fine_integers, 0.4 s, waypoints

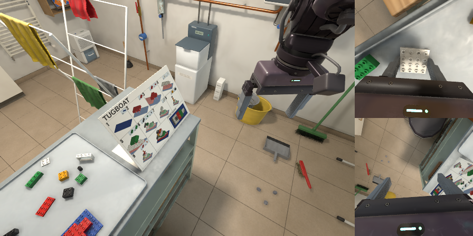R 387 -216 424, 0 0 -100, 0 100 0, 110. L 114 632 19, 0 0 -100, 92 39 0, 63. Base. Camera 131 -1 702, 66 -3 -75, -4 -100 0
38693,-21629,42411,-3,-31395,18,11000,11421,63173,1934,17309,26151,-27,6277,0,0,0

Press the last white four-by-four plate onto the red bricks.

38690,-21616,42410,-4,-31406,2,11000,11775,62404,4239,17115,26359,-90,5305,4,0,-3
